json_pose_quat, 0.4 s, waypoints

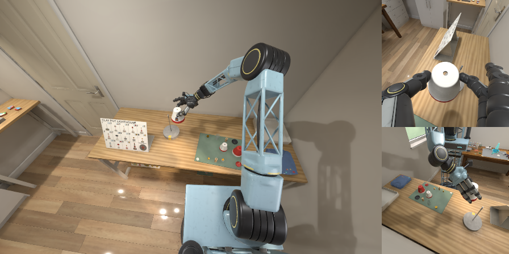R 739 328 393, -13 76 -64, 99 17 0, 63, tips 0 -45 176, 30 99 175, 0 42 178, -30 99 175. Camera 16 206 1090, 63 2 -78, 3 -100 0
{"arm": {"position": [0.739, 0.328, 0.393], "rotation": [0.323, -0.583, -0.693, -0.274], "gripper": 0.063, "thumb": [0.000, -0.045, 0.176], "index": [0.030, 0.099, 0.175], "middle": [0.000, 0.042, 0.178], "ring": [-0.030, 0.099, 0.175]}}

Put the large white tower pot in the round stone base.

{"arm": {"position": [0.796, 0.413, 0.386], "rotation": [0.323, -0.583, -0.693, -0.275], "gripper": 0.048, "thumb": [0.000, -0.022, 0.171], "middle": [0.000, 0.007, 0.168]}}
